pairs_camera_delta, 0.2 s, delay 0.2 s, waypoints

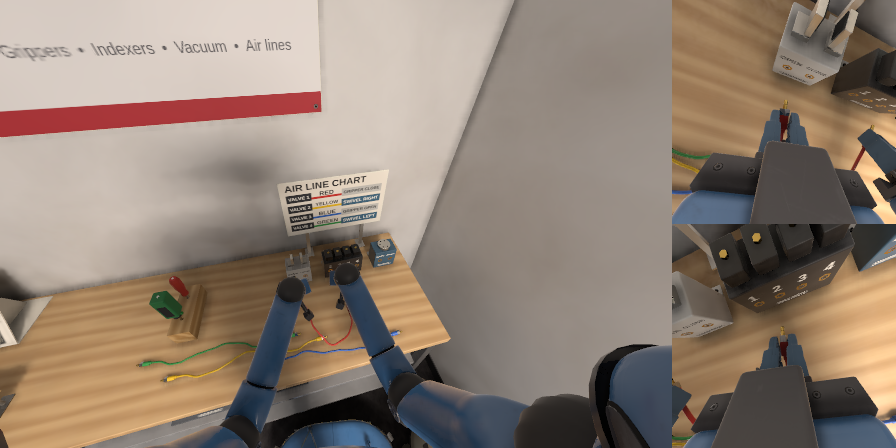R 19 221 882, -6 30 95, 100 -1 7, 13. L -142 247 830, -8 28 96, 92 -35 18, 14. Base. Camera 1748, 0 -72 -69

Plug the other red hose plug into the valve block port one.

R: position x=-27 y=-10 z=+15 rotation rx=+2.7 ry=-9.1 rz=-5.0 grip=-13 | L: position x=+27 y=-18 z=+47 rotation rx=+1.8 ry=+6.4 rz=+5.1 grip=-14 | base forward=+0 left=+0 turn_left=+0.0
